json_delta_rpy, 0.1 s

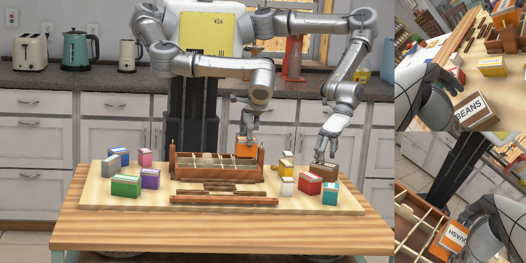R 569 65 141, 0 0 -100, -99 12 0, 53, tips 13 16 134, 26 85 135, 7 85 135, -11 47 60. L 630 322 98, 0 0 -100, -69 72 0, 68, tips 12 -8 134, 26 -93 135, 7 -93 135, -11 -43 71. Base. Camera 2474 -485 715, -94 19 -27, 18 98 5

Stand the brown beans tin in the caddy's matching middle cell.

{"right": {"position": {"x": 0.4, "y": -0.4, "z": -3.6}, "grip": 0.37}, "left": {"position": {"x": 0.0, "y": 0.3, "z": -5.0}}}
